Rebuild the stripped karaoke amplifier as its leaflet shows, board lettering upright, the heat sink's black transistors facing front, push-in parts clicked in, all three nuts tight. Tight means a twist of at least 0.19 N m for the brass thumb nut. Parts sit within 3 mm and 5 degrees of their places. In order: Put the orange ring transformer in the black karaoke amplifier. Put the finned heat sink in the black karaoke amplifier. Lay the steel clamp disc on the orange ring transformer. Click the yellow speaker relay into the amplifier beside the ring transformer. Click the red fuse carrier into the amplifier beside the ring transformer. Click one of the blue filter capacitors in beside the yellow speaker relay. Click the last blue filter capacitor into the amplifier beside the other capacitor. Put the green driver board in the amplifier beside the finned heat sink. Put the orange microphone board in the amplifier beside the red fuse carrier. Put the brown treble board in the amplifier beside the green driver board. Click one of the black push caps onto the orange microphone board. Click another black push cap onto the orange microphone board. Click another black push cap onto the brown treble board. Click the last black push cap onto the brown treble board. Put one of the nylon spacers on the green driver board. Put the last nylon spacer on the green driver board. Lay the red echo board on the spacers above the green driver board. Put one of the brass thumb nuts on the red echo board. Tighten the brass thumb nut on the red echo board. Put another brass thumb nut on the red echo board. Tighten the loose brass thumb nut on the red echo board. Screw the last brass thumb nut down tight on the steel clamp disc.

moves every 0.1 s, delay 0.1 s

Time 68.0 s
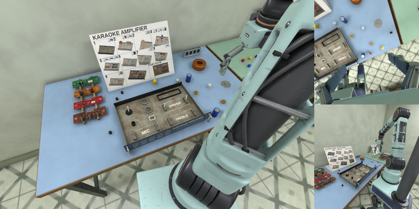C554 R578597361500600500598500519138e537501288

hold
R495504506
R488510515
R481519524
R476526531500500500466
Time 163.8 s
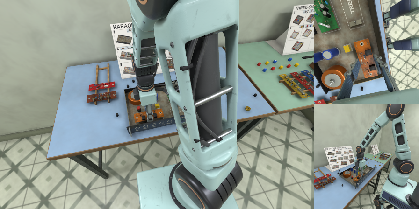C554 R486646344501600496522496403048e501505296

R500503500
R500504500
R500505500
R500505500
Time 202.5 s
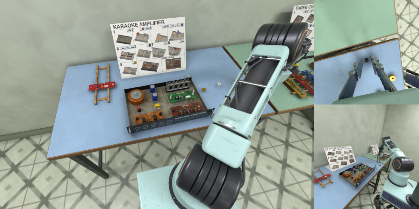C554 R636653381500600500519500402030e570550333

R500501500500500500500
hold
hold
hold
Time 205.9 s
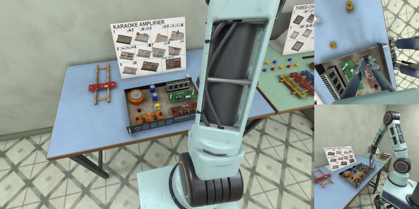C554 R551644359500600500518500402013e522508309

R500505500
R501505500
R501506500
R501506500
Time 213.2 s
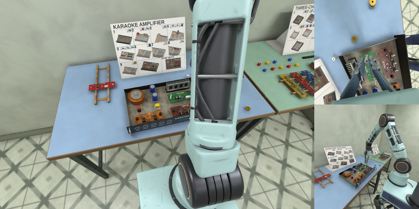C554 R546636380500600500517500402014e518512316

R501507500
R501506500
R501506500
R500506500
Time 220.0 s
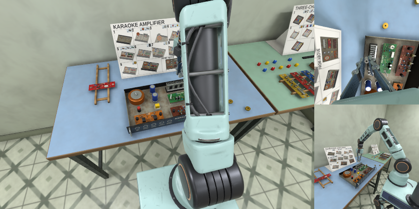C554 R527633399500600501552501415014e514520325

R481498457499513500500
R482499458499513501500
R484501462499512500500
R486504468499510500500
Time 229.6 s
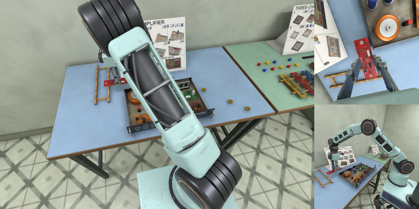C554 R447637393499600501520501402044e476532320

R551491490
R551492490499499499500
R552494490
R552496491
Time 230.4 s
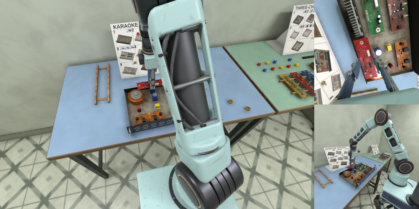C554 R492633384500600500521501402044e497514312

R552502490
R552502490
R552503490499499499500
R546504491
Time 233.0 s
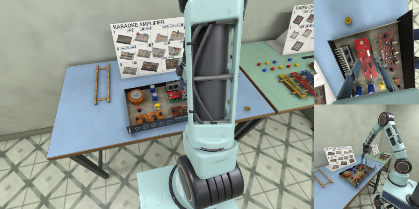C554 R530643376500600501523501403044e513512315

hold
R500500500
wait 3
R500500500500500500510
R500500500500500500508
hold
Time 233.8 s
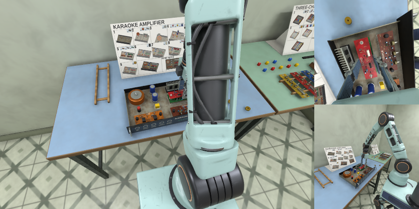C554 R530643376500600501522501403050e513512315

hold
R501496500
R503485500
R510476498
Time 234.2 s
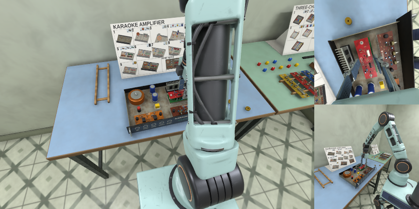C554 R531641376500600501522501403053e514512314

R524476494
R538483492499500500488
R545496491
R548506491500500500500
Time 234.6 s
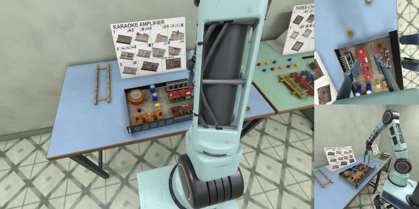C554 R543633373500600500522500403048e518508309

R548510491
R548510490
R548509490
R548509491
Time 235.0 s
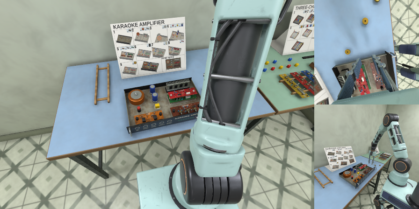C554 R564637369500600501522501403041e526510312

R547510491
R547510490
R548510490
R548510490500501499500
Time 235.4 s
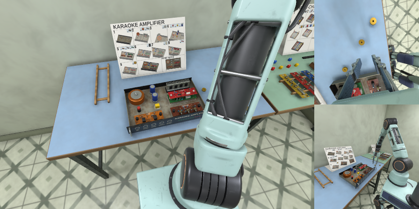C554 R585641364500600500522500403041e536514316

R548510490
R547509491
R544509491
R537508493
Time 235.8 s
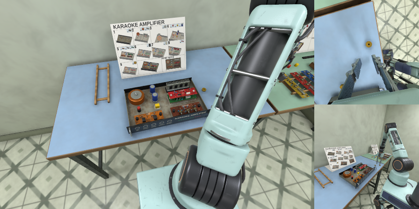C554 R606645360500600500522500402041e548520320

R527506495
R517503496
R507501498
hold
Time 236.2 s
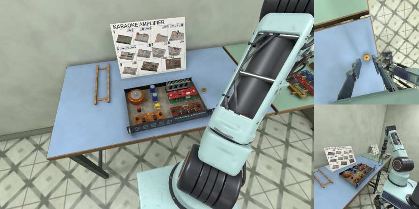C554 R616647357500600500522500402041e556524321

hold
hold
R500506500
R500512500
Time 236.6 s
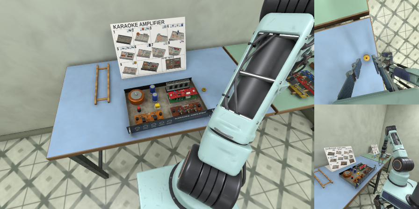C554 R616647358501600500522500402041e556524321

R500513500
R500508500
R500505500
R500504501
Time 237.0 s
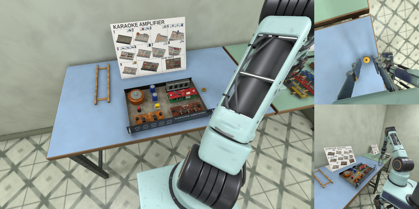C554 R616652357501600500522500402041e558526322

hold
hold
R500500500500500500460
hold
hold
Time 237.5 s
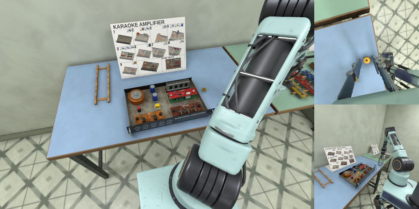C554 R616653358500600500522500402040e558527323

hold
hold
hold
R498499500
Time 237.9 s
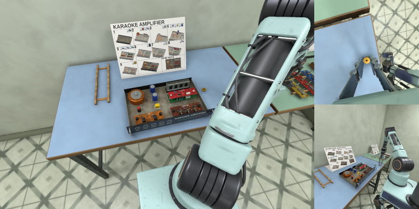C554 R616653358500600500522500402023e558527323

R491492501500498500500
R481484502500496500500
R467482504500492500500
R457483506499489500500
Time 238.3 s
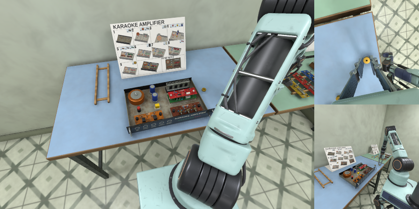C554 R612649358501600501525500403023e555524321

R452484506499487500500
R452485506499486501500
R452486506500486501500
R452487507500487501500
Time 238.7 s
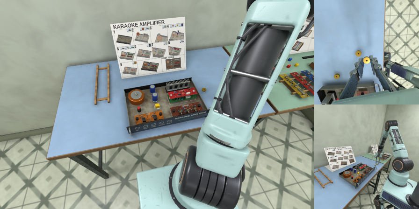C554 R592642361501600500542500409023e543515316

R451487507499487501500
R451488507499487501500
R451490506500487501500
R450492506500486500500
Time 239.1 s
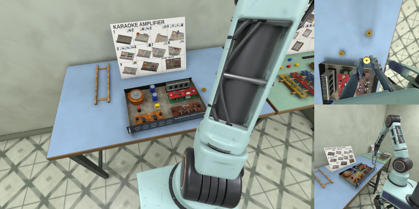C554 R571637364500600500560500420023e533509310

R450494507500486500500
R450496507499487501500
R450497507500487501500
R450498506500486500500
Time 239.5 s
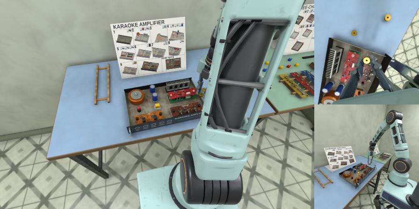C554 R549634367500600500575500434023e525506306

R450498506500486501500
R451498506500487501500
R455500506500488501500
R462503505500490500500
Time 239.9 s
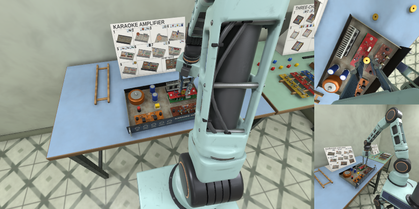C554 R527633370500600500587500451023e519506305

R475505504500494501500
R487506502500497501500
R496504501
hold
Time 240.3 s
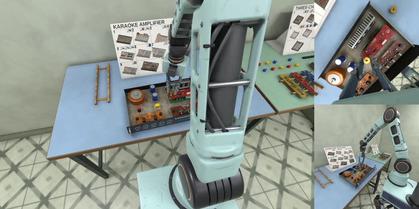C554 R515635372500600500592500460023e515507307

R500500500
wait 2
R500501500
R501503501
R501504501
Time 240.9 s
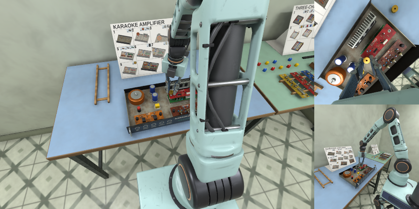C554 R515636372500600500592500460023e515507307

R500503501
R500503500
R500504500
R500505500
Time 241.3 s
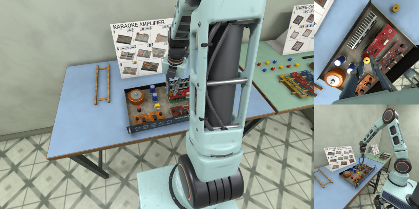C554 R515637373500600500592500460023e515508308

R500505500
hold
hold
R500501500500517499500
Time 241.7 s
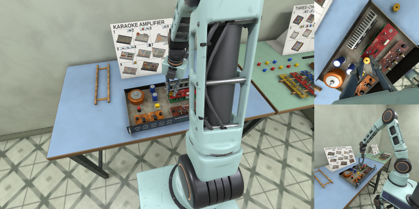C554 R515639373500600500592500460023e515508309

R500501500500535499500
R500501500500541500500
R500501500500538500510
R500501500500524500505
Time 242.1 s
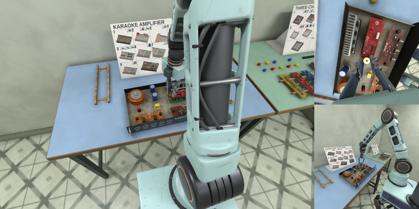C554 R515639373500600500563500422022e512509309

R500500500500509500500
hold
R500500500501500499500
R499500499503499496500
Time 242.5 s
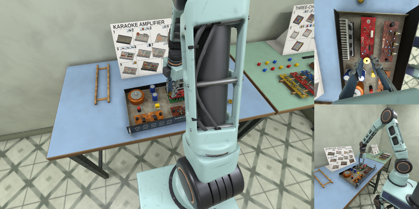C554 R515639373500600500550500414027e511509309

R498500498505499492500
R497500498506500491500
R499500499505500491500
R508498501503500494500
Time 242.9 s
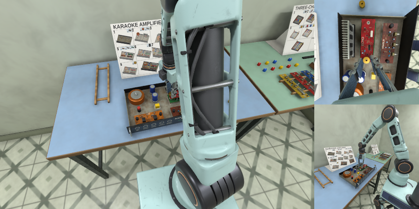C554 R514639372511599507551501414027e507508305

R514497504
R509498508
R500499507
R483502497
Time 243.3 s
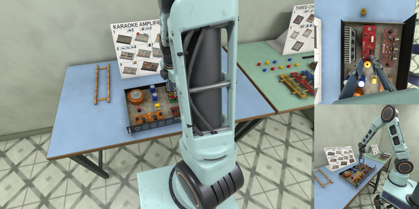C554 R518638374514599509551500414027e505508305

R475505486
R481505485
R498502490
R517498502
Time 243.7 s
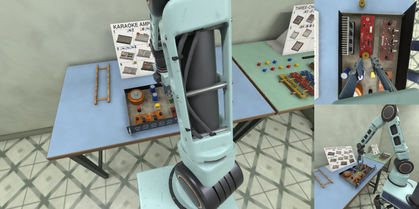C554 R511639370515598509551500414028e502508303

R526495513
R519496514
R502498509
R483502498
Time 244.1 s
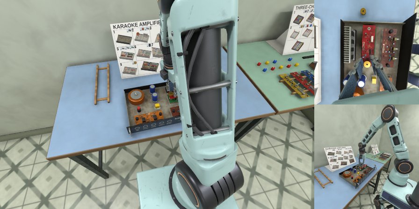C554 R517638374514599509551500414027e505508305

R475505487
R482504485
R498501490
R517498502
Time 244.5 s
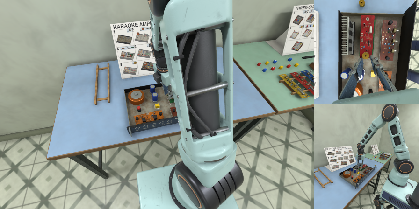C554 R511639370515598509551500414028e503507303

R527495513
R520496514
R503498509
R483502498
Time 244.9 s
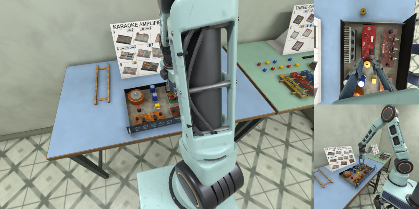C554 R517638374514599509551500414027e505508305

R475505487
R482504485
R498502490
R517498502
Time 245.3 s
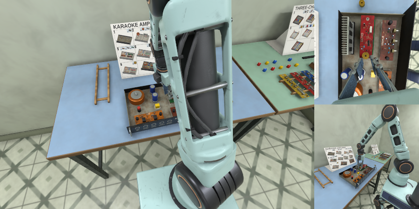C554 R511639370515598509551500414028e502508303

R526495513
R520496514
R503498509
R484501498
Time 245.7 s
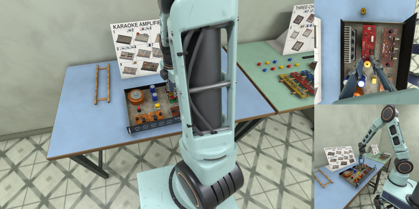C554 R518638374514599509551500414027e505508305

R475505487
R482504485
R498502490
R517498502
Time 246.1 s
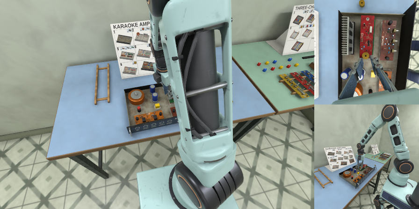C554 R511639370515598509551500414028e502508303

R526495513
R519496514
R503499509
R484502499
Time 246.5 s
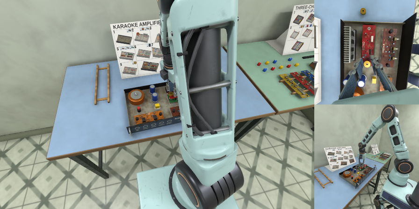C554 R517638374514599509551500414027e505508305

R475505487
R481504485
R497502490
R517498502
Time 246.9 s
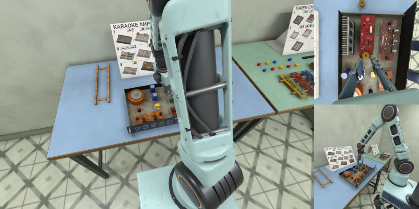C554 R511639370515598509551500414028e502508303

R526495513
R519495514
R502498509
R483502498
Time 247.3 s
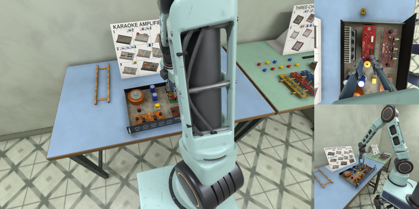C554 R517638374514599509551500414027e505508305

R475505487
R482504485
R498502490
R518498502
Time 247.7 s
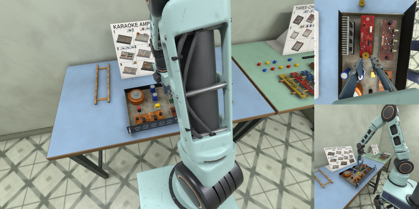C554 R511639370515598509551500414028e502508303

R526495513
R519496514
R503498509
R483502498
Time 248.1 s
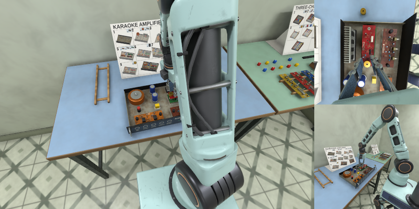C554 R517638374514599509551500414027e505508305

R475505487
R482504485
R498502490
R517498502
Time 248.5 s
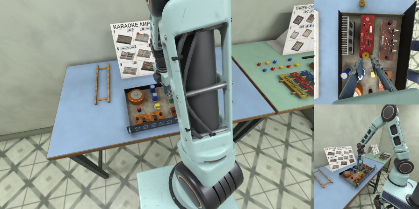C554 R511639370515598509551500414028e502508303

R526495513
R519496514
R503499509
R484502498
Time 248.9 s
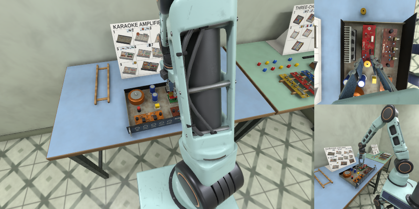C554 R517638374514599509551500414027e505508305

R474505487
R479504490
R491502497
hold
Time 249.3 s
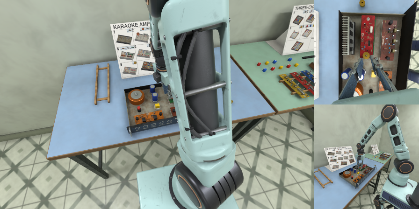C554 R510639371515598508551500414028e502508304

hold
R502500497
R507499494
R518497501
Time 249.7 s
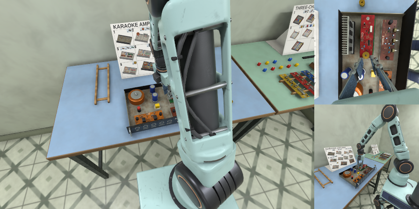C554 R511639370515599509551500414028e502508303

R526495513
R519496514
R503498509
R483502498
